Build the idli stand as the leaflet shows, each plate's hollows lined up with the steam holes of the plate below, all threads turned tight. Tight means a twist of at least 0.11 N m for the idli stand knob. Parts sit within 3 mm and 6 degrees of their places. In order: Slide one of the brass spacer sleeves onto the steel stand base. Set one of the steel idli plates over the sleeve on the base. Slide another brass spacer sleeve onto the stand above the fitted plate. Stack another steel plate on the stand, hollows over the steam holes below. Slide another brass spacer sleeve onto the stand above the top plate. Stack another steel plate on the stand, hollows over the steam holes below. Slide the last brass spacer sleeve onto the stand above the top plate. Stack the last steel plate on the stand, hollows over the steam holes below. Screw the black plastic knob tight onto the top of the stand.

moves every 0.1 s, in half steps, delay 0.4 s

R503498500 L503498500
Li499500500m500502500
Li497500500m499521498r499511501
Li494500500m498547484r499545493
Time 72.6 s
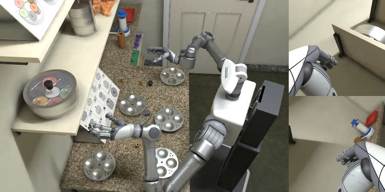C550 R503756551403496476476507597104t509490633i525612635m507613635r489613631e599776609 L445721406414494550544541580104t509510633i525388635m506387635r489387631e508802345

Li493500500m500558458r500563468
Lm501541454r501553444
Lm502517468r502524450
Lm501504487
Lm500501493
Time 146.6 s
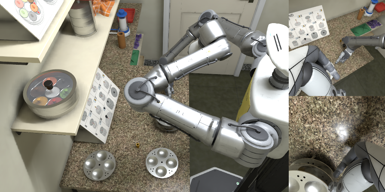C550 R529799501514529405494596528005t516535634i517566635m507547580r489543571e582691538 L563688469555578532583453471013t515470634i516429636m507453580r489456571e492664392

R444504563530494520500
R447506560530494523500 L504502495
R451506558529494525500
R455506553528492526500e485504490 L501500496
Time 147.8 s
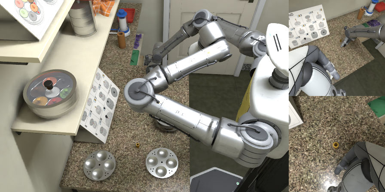C550 R501802537503574432455561565017t515528634i517574635m507547580r489543571e574688534 L562690469555578532583453471013t515470634i516429636m507453580r489456571e492665392

R484500531512488536500
R487500531510486535500
R491500529508486533500
R495502525507486532500
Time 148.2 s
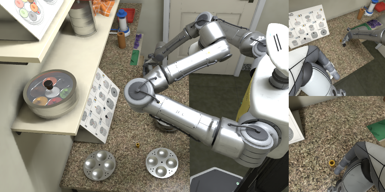C550 R495803546491580441437542566017t515528634i517574635m507547580r489543571e578694535 L563690469554578532584453471013t515470634i516429636m507453580r489456571e492665392

R499504520505488531500
R500508513504488527500
R500516506503490521500
R497520497503494515500
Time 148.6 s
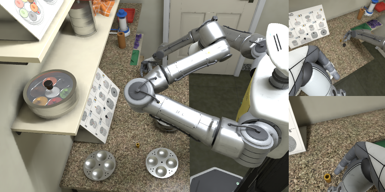C550 R490804553478581445423520561017t515528634i517574635m507547580r489543571e587707536 L563690469554578532584453471013t515470634i516429636m507453580r489456571e492665391

R498514493501496508500
hold
hold
hold
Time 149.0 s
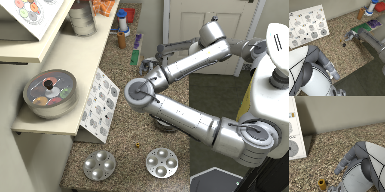C550 R489806557468577445416504554017t515528634i517574635m507547580r489543571e590722530 L563690469554578532584453471013t515470634i516429636m507453580r489456571e492665391

hold
hold
R502492494
R502492491
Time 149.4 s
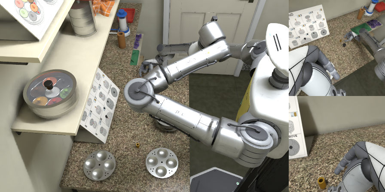C550 R489809557466576445415501553017t515528634i517574635m507547580r489543571e587725526 L562690469555578532583453471013t515470634i516429636m507453580r489456571e492665392

R505492491
hold
hold
hold
